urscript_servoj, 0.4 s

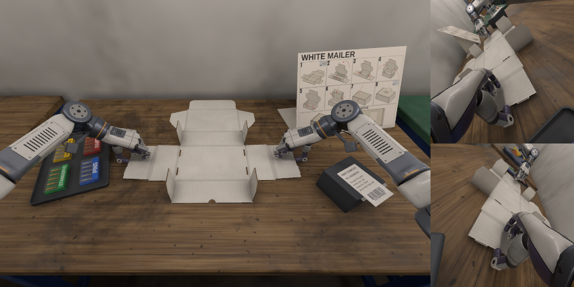R joints 52 42 -47 67 103 -80 -76, 592 -244 10, 1 14 -99, 3 99 14, 29, tips 19 15 108, 16 74 108, 6 44 74, -10 41 66, -21 39 60. L joints 58 47 -59 67 112 -76 -79, 588 263 9, 0 -15 -99, -5 99 -15, 30, tips 19 -14 109, 17 -74 107, 6 -43 74, -10 -40 66, -21 -39 60. Torso joints 612. Base. Head 0 45. Camera 131 0 546, 71 0 -71, 0 -100 0
servoj([0.9143, 0.7255, -0.8219, 1.1772, 1.7914, -1.3975, -1.3349]) # right
rq_move(179) # right
set_thumb([0.019, 0.015, 0.108]) # right
set_index([0.016, 0.074, 0.108]) # right
set_middle([0.006, 0.044, 0.074]) # right
set_ring([-0.010, 0.041, 0.066]) # right
set_little([-0.021, 0.039, 0.060]) # right
servoj([1.0075, 0.8126, -1.0299, 1.1672, 1.9622, -1.3194, -1.3863]) # left
rq_move(177) # left
set_thumb([0.019, -0.014, 0.109]) # left
set_index([0.017, -0.074, 0.107]) # left
set_middle([0.006, -0.043, 0.074]) # left
set_ring([-0.010, -0.040, 0.066]) # left
set_little([-0.021, -0.039, 0.060]) # left
set_torso([0.612])
set_base([0.000, 0.000, 0.0000])
set_head([-0.0001, 0.7846])

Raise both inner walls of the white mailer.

servoj([0.9577, 0.7238, -0.8509, 1.2115, 1.8157, -1.3956, -1.2811]) # right
rq_move(228) # right
set_thumb([0.017, 0.026, 0.101]) # right
set_index([0.016, 0.075, 0.108]) # right
servoj([1.0381, 0.8041, -1.0257, 1.2093, 1.9598, -1.3277, -1.3225]) # left
rq_move(210) # left
set_thumb([0.018, -0.026, 0.102]) # left
set_index([0.016, -0.075, 0.108]) # left
set_middle([0.006, -0.043, 0.075]) # left
set_torso([0.611])
set_base([0.000, 0.000, 0.0001])
